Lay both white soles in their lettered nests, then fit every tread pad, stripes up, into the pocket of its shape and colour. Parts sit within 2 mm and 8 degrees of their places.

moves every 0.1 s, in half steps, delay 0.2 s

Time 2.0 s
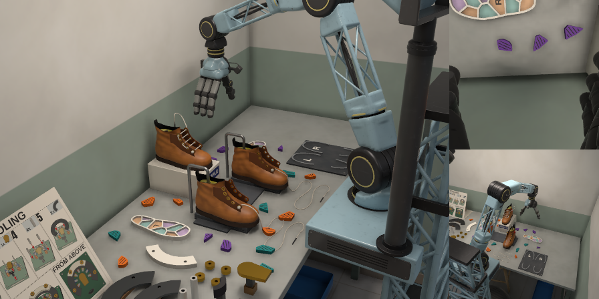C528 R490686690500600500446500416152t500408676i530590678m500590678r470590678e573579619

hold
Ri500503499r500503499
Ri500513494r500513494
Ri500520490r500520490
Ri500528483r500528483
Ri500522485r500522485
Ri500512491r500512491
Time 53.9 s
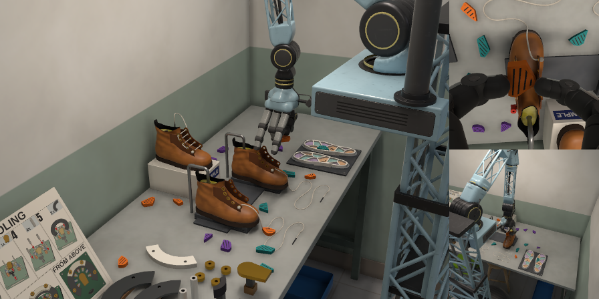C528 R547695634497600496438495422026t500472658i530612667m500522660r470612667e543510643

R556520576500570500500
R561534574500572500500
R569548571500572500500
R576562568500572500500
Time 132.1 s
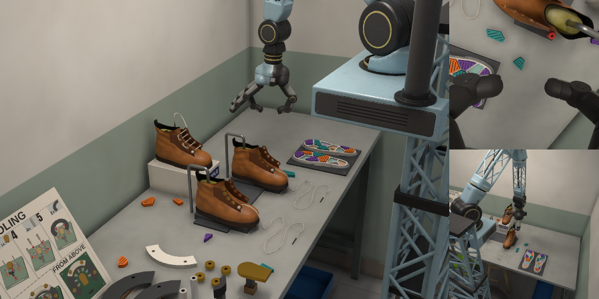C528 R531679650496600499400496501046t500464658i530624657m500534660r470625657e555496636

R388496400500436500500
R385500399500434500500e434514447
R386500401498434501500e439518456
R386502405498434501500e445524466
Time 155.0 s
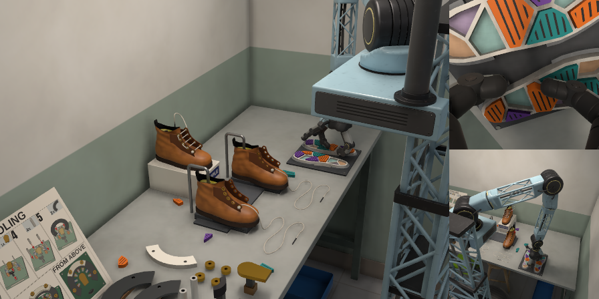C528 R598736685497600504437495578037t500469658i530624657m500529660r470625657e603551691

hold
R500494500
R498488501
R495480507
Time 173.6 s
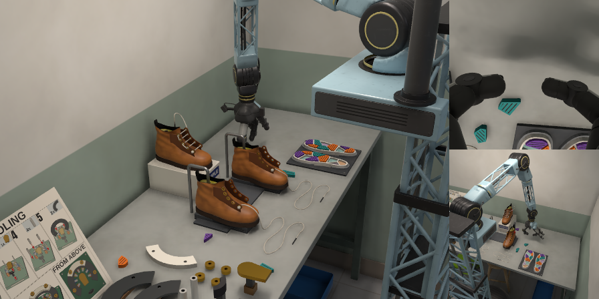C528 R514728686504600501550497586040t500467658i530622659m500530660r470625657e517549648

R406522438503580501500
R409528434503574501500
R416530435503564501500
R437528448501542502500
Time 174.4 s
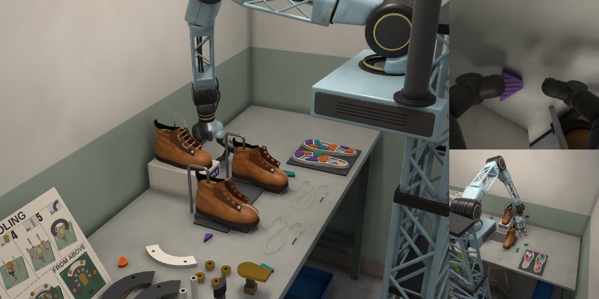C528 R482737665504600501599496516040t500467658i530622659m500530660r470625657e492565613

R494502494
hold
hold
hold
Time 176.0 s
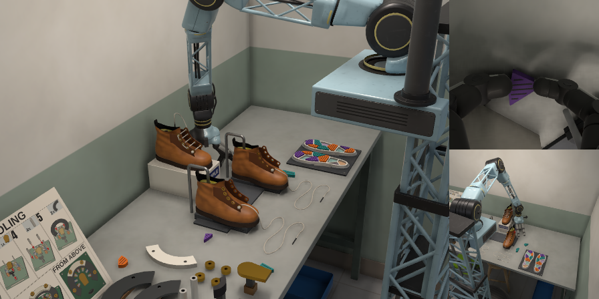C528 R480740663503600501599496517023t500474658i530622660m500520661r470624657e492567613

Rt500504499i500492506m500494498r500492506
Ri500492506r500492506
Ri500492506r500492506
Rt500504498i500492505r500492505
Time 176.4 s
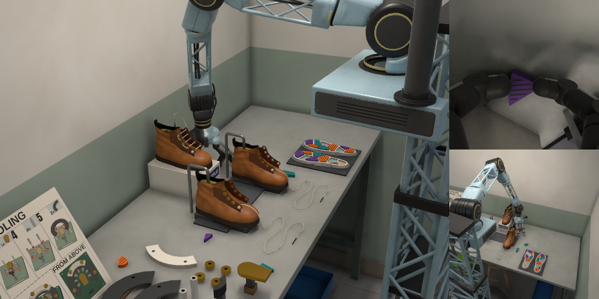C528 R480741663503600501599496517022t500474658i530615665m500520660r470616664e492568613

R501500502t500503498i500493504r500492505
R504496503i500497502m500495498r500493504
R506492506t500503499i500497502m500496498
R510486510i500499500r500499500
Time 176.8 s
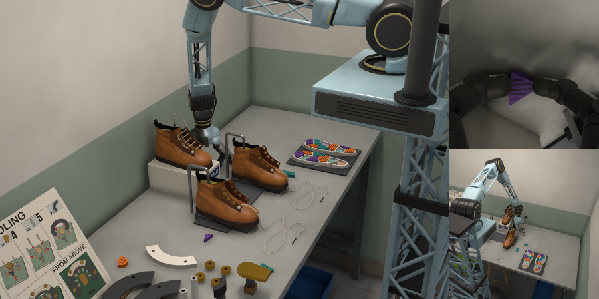C528 R480740663503600501599496517022t500474658i530607670m500520660r470606670e492567613

R517482514t500502499i500500499r500503499
R523474521500496500500i500503498r500504498
R530466529499486498500i500504497m500497498r500504498
R544462547499466498500i500504498r500503498
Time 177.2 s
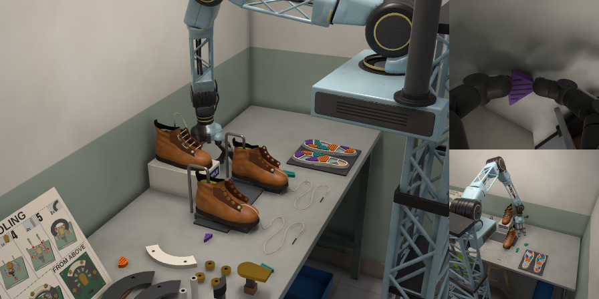C528 R483737666503600501598496518022t500474658i530606670m500520660r470608670e494563616

R561464565500444500500i500503498r500503498
R571470575500426500500r500503498
R577478576500418500500i500502499m500497499
R577490569499412498500
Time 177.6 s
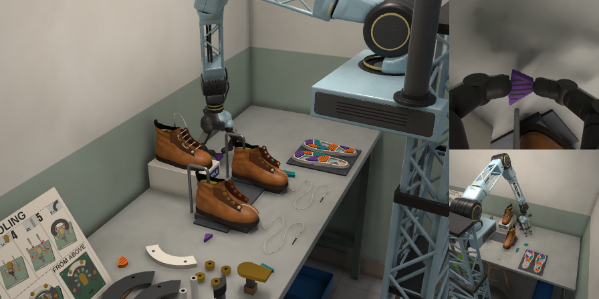C528 R495729678503600502585496553022t500474658i530610668m500520660r470611668e503554631

R577496565502410499500r500501499
R581500560502410499500
R581498556500410500500
R582498549500410500500
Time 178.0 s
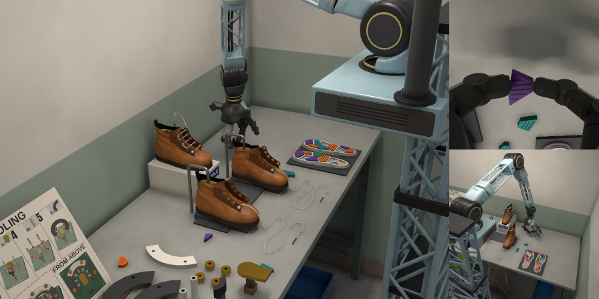C528 R511728692502600504535495593023t500474658i530612667m500520660r470612667e521549652

R583500543500410500500
R586500535500408500500
R586500532500408500500
R588500527500410500500
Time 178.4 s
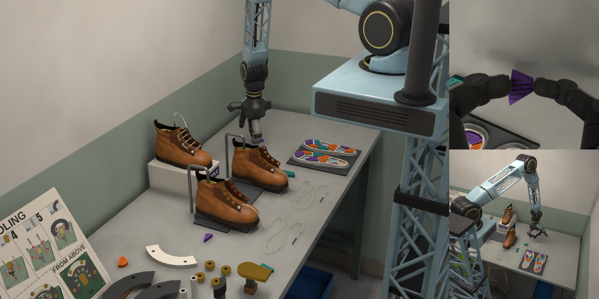C528 R528728701499600504469495595023t500474658i530612667m500520660r470612667e542547670

R590500523500410500500
R592498518500410500500
R594500512500410500500
R592500506500410500500
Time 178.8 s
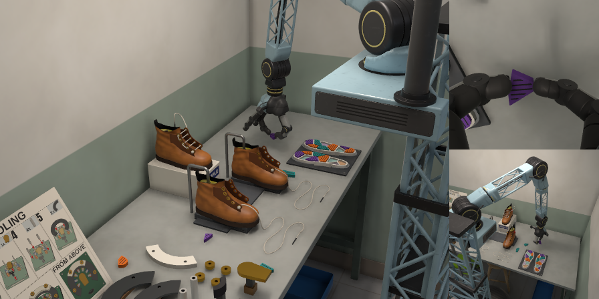C528 R547728706496600503417495555023t500474658i530612667m500520660r470612667e565546681

R595500502500408500500
R598500496498408501500
R598500491498410501500
R600504486500410500500
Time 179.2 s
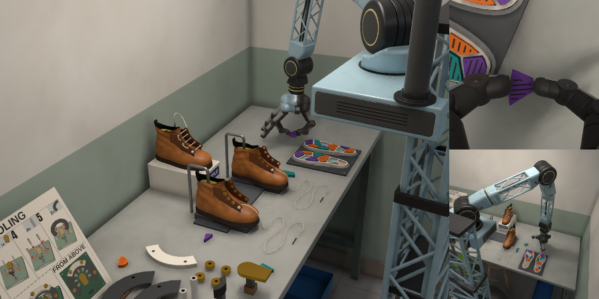C528 R566728706495600499401494490023t500474658i530612667m500520660r470612667e588546687

R599510480500410500500
R590516477500418500500
R580518479500430500500
R554516482499454498500
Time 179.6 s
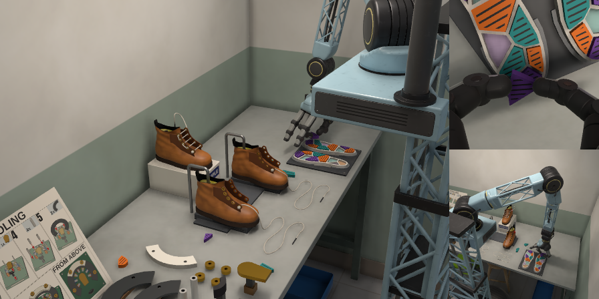C528 R587730702495600496427494432023t500474658i530612667m500520660r470612667e610547690

R528512489499476498500
R509506495499490498500
hold
hold
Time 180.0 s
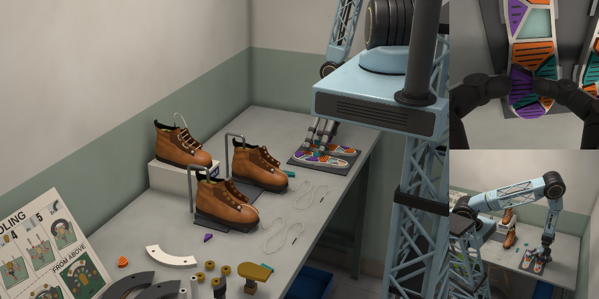C528 R594732700497600495445494417023t500474658i530612667m500520660r470612667e616550690

hold
R501502502
R501506502503500501500
R501508502
hold
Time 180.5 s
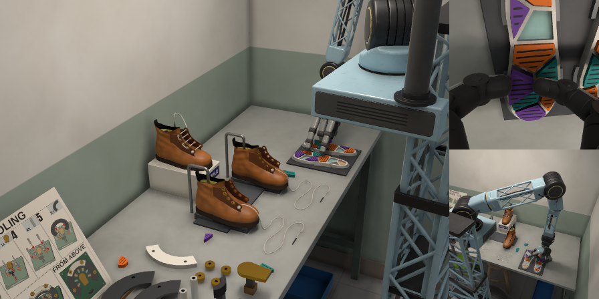C528 R595733700497600495445494417023t500474658i530612667m500520660r470612667e615550690

hold
hold
R499500498
R499502498
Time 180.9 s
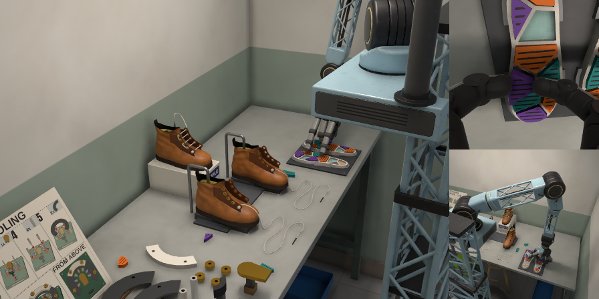C528 R595734700497600496445494417023t500474658i530612667m500520660r470612667e614550690

R501504497
R502506499
R500508500
R500508500
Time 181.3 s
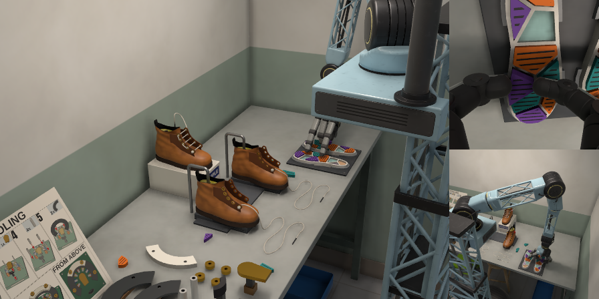C528 R595734700497600496445494417023t500474658i530612667m500520660r470612667e613551691

hold
hold
hold
R499502498t500501499m500498499
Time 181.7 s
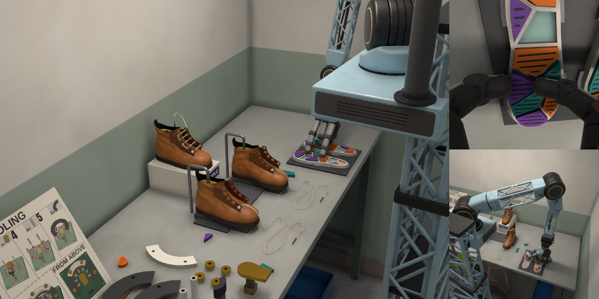C528 R595735700497600496445494417023t500474658i530612667m500520660r470612667e613552691

Rt500500501m500499500
R500502500t500499500m500501500
hold
R500500500t500498500m500502500
R500496500t500498500m500502500
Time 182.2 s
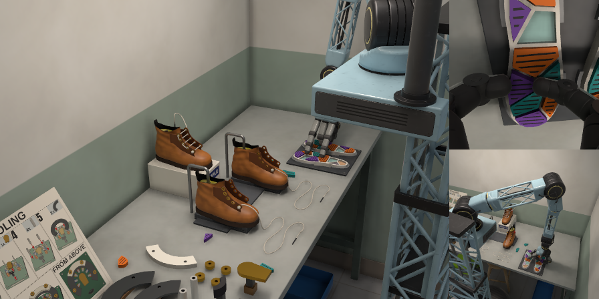C528 R594736700497600495445494417023t500474659i530612667m500520660r470612666e613552691

R500490500t500495500i500501500m500506500r500501500
R500484500t500492500i500506495m500510500r500506496
R495474496500494500500t500490502i500509493m500512500r500509493
R491468487500484500500t500493500i500509493r500508493
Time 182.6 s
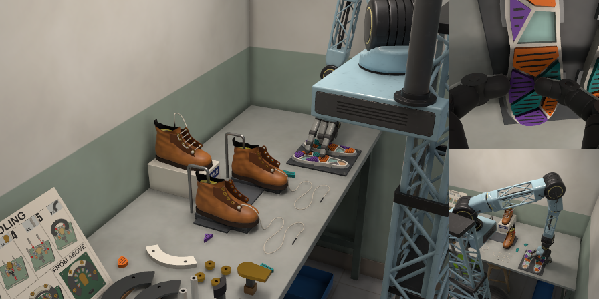C528 R594734700497600495445494417030t500471658i530614666m500524660r470614666e613551691

R475472471503462501500t500497500i500507494r500507494
R459482454501442502500
R458490457500444500500t500500499i500502498
R472496465500458500500i500504496r500501499
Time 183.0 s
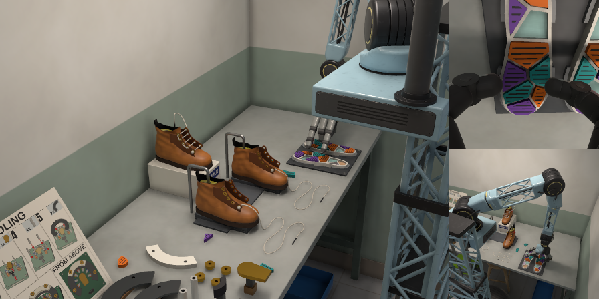C528 R591729695497600496462495408048t500463659i530622659m500534661r470623658e605545688

R477500471500464500500
R476500472500466500500i500505496
R475500471500466500500
R475500468501462502500i500503497e392502475
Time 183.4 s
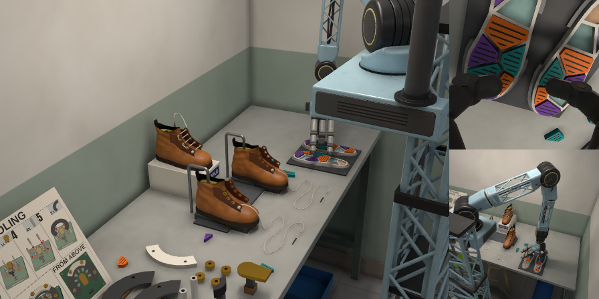C528 R585728688498600495493495400048t500463658i530621660m500535661r470624657e588543686

R469500465501454502500e400504473
R467500461500450500500e400506468
R465500458500448500500e391508460
R461500455500444500500e383512450
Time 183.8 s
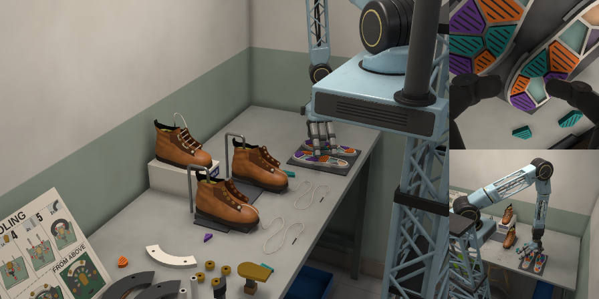C528 R579728681498600495524495403048t500463658i530625657m500535661r470624657e566544680

R459500452500440500500e381516442
R459500452501438502500
R458502448499438503500
R455506447498434501500
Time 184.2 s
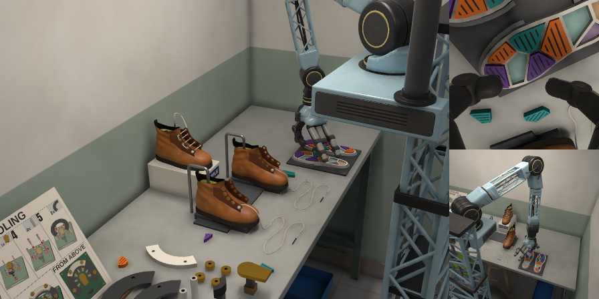C528 R571728672500600494561496421048t500463658i530625657m500535661r470624657e541547669

R453510444498430501500
R452514442498430501500
R451522440500430500500
R459526450500444500500
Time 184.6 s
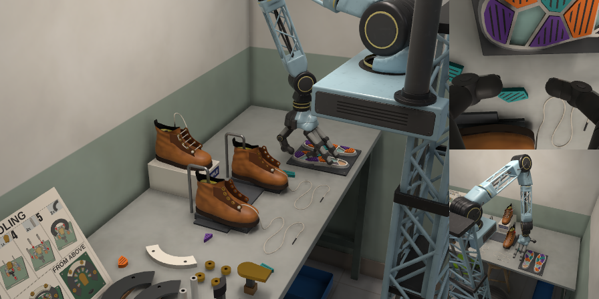C528 R562729661501600493592497460048t500463658i530625657m500535661r470624657e518553652

R473528464500466500500e433552425
R486524483500484500500e455546447
R492520490e475534471
R496514493e490520490
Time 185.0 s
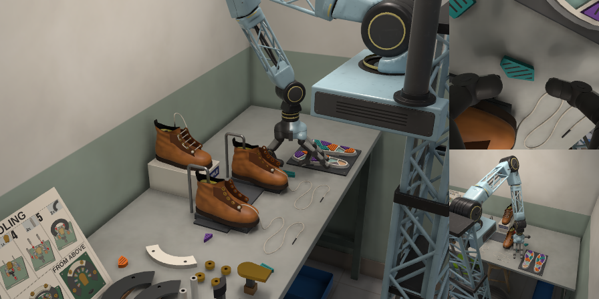C528 R555735652503600494600496494048t500463658i530625657m500535661r470624657e503563635

R500510496e496512497
R499506498e496506497
Re500504500
hold
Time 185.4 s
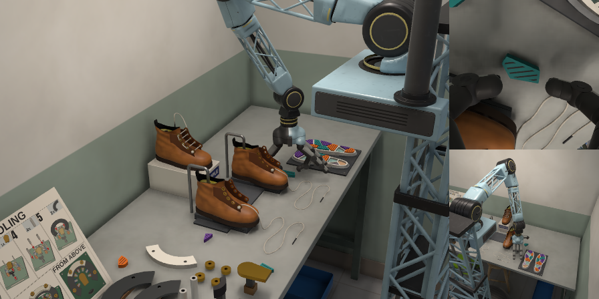C528 R554737650503600494600496495048t500463658i530625657m500535661r470624657e502566634

hold
hold
R502508499t500503500m500496499
R503514501t500504500m500495499
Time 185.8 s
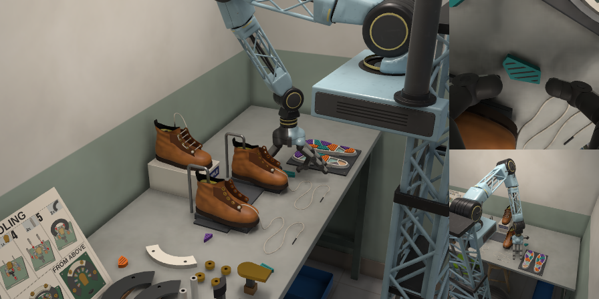C528 R553738650503600494600496495048t500463658i530625657m500535661r470624657e502566634

R503514501m500495500
R500508500t500503500m500495500
Rt500506500m500495500
Rm500495500
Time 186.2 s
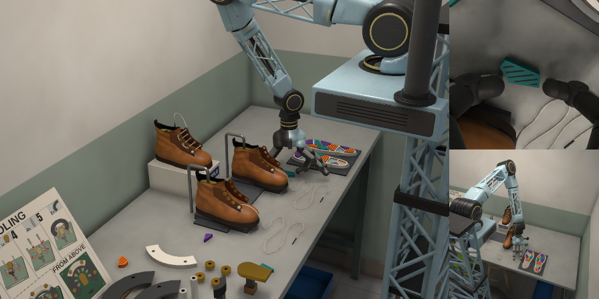C528 R554740650503600494600496495040t500467658i530625657m500530660r470624657e501569634

Rm500495500
Rt500499500m500499500
Rt500501499i500497503m500496498r500497503
Ri500493506m500495497r500493506
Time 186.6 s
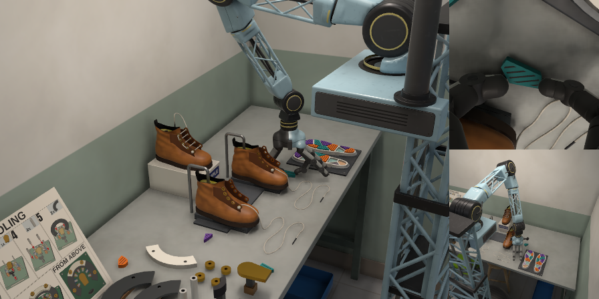C528 R554740650503600494600496495033t500470658i530625657m500526660r470624657e501569634

Rt500503498i500493506m500495498r500493506
Ri500492506r500492506
Ri500492506r500492506
Rt500503499i500492506r500492506
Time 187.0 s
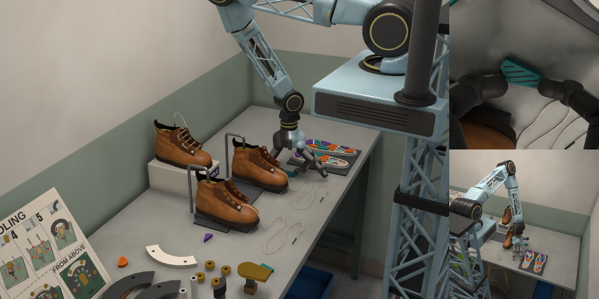C528 R554740650503600494600496495032t500470658i530619662m500525659r470618662e501569634

Ri500492505r500492505
Ri500492505r500492505
R500498500
R499492503i500493504m500496499r500495503
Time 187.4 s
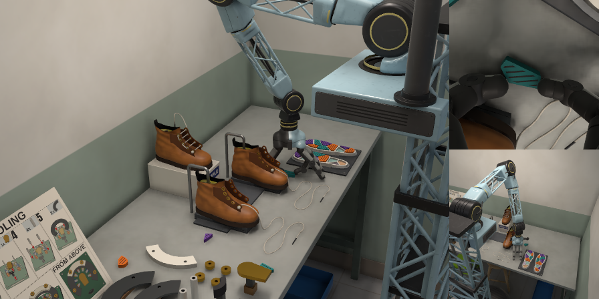C528 R554740650503600494600496495032t500470658i530610668m500525660r470609669e501569634

R502484503i500495503r500498501
R503474505t500502499i500499500r500501499
R506466506i500503498m500497499r500504498
R508462510498506501500i500504497r500505497
